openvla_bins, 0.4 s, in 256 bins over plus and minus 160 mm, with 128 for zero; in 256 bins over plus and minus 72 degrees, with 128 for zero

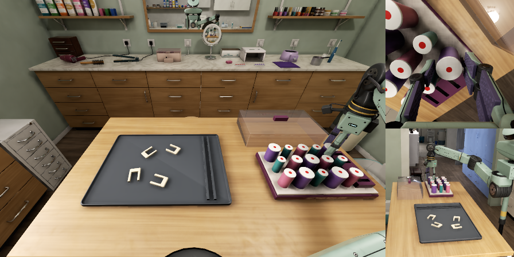R 490 66 534, 0 78 62, 70 -45 56, 48. Base. Camera 473, 0 -78 -63

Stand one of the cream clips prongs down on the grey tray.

88 102 105 127 131 129 109 128 128 128
